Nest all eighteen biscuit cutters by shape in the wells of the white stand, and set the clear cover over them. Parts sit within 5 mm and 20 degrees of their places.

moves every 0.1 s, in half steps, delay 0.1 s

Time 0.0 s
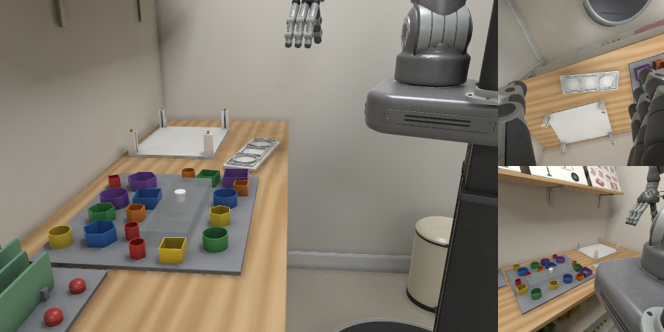C519 R544518593500600500453500412152t500408676i530590678m500590678r470590678e594416514

hold
Ri500503499r500503499
Ri500513494r500513494
Ri500520490r500520490
Ri500528482r500528482
Ri500522485r500522485
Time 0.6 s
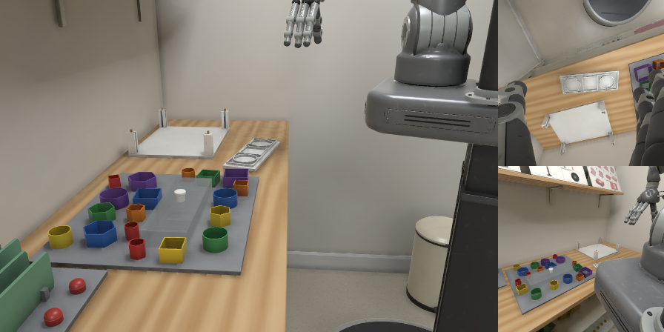C519 R544518593500600500453500412152t500408676i530609669m500590678r470609669e594416514

Ri500515489r500515489
Ri500507494r500507494
hold
Rt500501500m500499500
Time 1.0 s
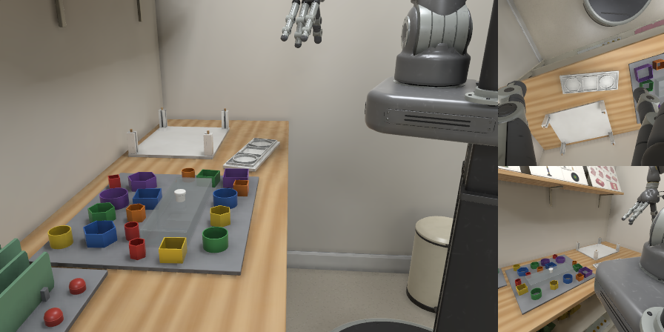C519 R544518593500600500453500412152t500407676i530623659m500590678r470623659e594416514

R494508491500504500500t500509500m500491500
R484518480500512500500t500512500m500488500
R471530467500520500500t500511500m500489500
R461542454500528500500t500509499m500490499
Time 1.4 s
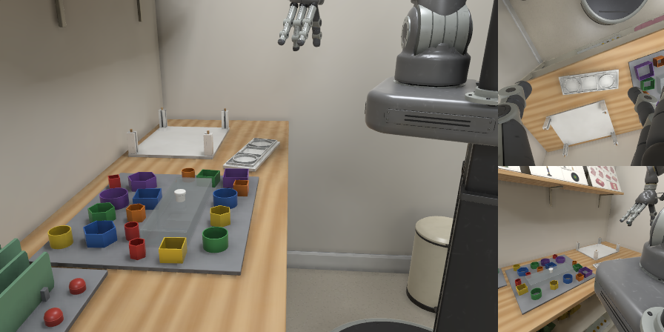C519 R541522589500600500445500416137t500418676i530620661m500578679r470620661e593416514

R454552445500532500500t500508499m500489499
R449554439499534502500t500507500m500489500
R446554435499536502500t500506500m500488500
R446552435501536503500t500507500m500488500
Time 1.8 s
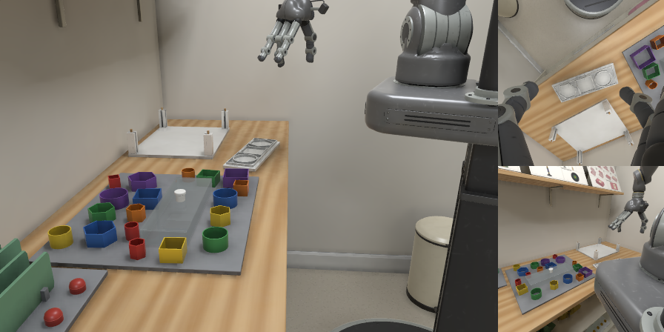C519 R530533576500600499425499434116t500426676i530620661m500565678r470620661e589416514

R446550435501536503500t500508500m500488500
R448550433499536502500t500508500m500488500
R446550432499536502500t500509500m500488500
R445546434501536503500t500509500m500488500
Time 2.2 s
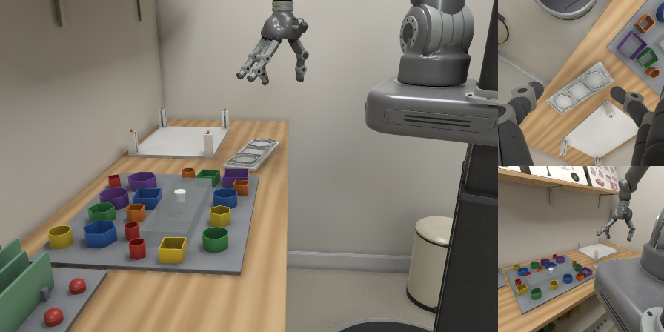C519 R518545562499600499410499457093t500435676i530620661m500551678r470620661e584417516

R443544433501536503500t500509500m500488500
R443544433499538502500t500510500m500488500
R444544431499538502500t500510500m500488500
R442542430501536503500t500510500m500495500
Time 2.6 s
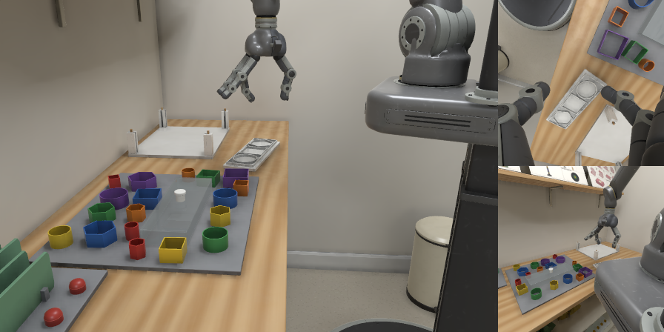C519 R505555547499600500401499485069t500445676i530620661m500537678r470620661e575420519

R442538430501536503500t500511500m500495500
R442538430500536504500t500511500m500496500
R441536429500536504500t500512500e447520502
R441534429501536503500t500512500
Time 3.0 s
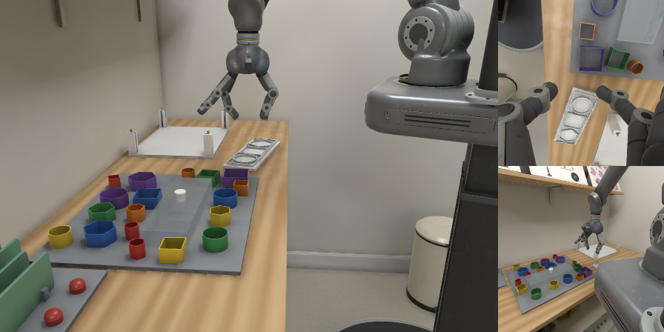C519 R492563531498600500401498513051t500457676i530620661m500531678r470620661e563424520

R440534426501536503500t500503499m500496499
R440532426499536502500t500509498i500502498m500485496r500502498
R440530426499538502500t500503499i500505496m500498499r500505496
R441528429501538503500t500509498i500503498m500492498r500503498
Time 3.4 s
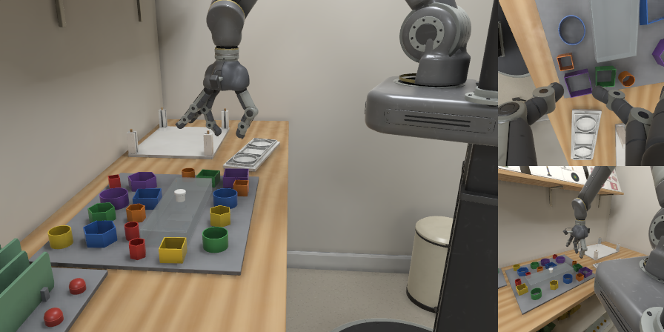C519 R479571515498600501409498540034t500465675i530619662m500522676r470619662e548429515

R440528426501536503500t500502500i500505496m500508502r500505496
R438526425501536503500t500501501i500504497m500507502r500504497
R437524427501536503500
R439522428501536503500
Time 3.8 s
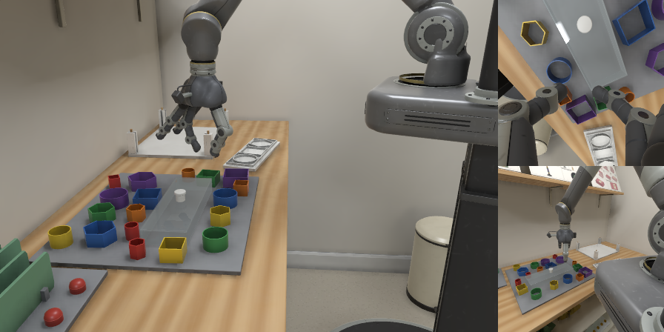C519 R465577499498600502424497564039t500467676i530624658m500529678r470624658e535436506

R438522425501536503500
R437520424501536503500
R438520425502536501500e453542451
R438518425502536501500
